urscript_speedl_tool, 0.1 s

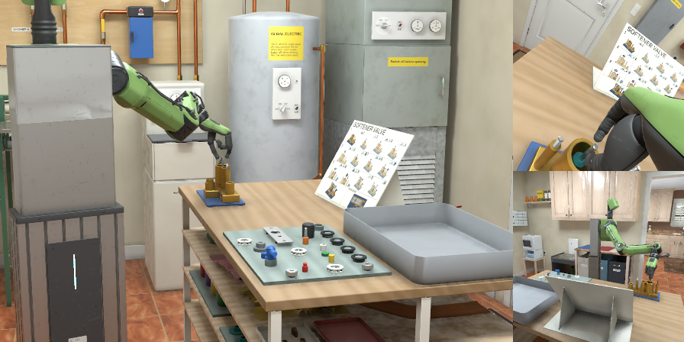R -120 432 2629, 9 100 0, 100 -9 1, 9, tips 15 30 124, 16 64 125, 6 44 74, -10 40 66. Base. Camera 1401, 0 18 98, 100 0 0

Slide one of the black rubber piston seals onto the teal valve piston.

speedl(in_tool([-0.005, -0.058, -0.087, 0.01, 0.02, -0.10]), a=5)
rq_move(171)
set_thumb([0.008, -0.041, 0.001])
set_index([0.009, 0.029, 0.000])
set_middle([0.000, 0.000, 0.000])
set_ring([0.000, 0.000, 0.000])
set_base([0.000, 0.000, 0.00])
